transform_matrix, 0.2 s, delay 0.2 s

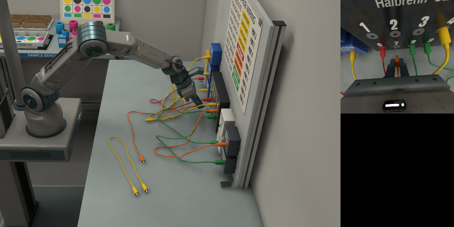R 705 43 68, 57 0 -82, 0 -100 0, 13. Base. Camera 495 -1257 968, 5 81 -59, 100 -3 4
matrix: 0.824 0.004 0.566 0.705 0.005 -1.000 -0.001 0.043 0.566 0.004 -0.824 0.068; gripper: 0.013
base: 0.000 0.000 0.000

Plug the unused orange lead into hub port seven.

matrix: 0.831 -0.005 0.557 0.721 -0.002 -1.000 -0.005 0.040 0.557 0.003 -0.831 0.077; gripper: 0.000
